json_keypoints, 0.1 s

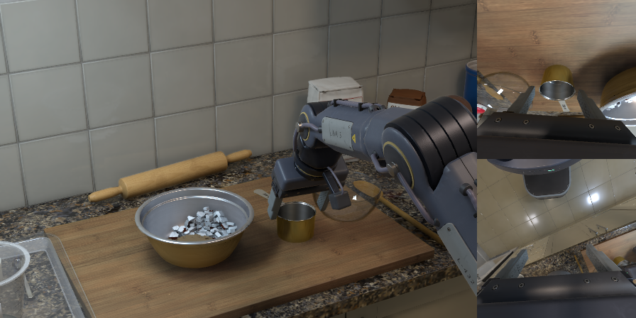R 441 65 319, 0 0 -100, 0 100 0, 110. L 683 408 74, 49 10 -87, -21 98 0, 80. Camera -492 631 709, 90 -9 -42, -11 -99 -2
{"right": {"points": [441.6, 65.1, 438.6, 441.3, -0.2, 318.7, 441.3, 129.8, 318.5]}, "left": {"points": [625.0, 395.9, 177.8, 673.0, 457.0, 73.5, 693.7, 359.2, 73.7]}}

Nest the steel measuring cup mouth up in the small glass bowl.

{"right": {"points": [441.1, 64.8, 438.8, 440.9, -0.3, 318.8, 441.0, 129.7, 318.7]}, "left": {"points": [631.3, 397.8, 165.2, 679.6, 459.0, 61.2, 700.4, 361.2, 61.3]}}
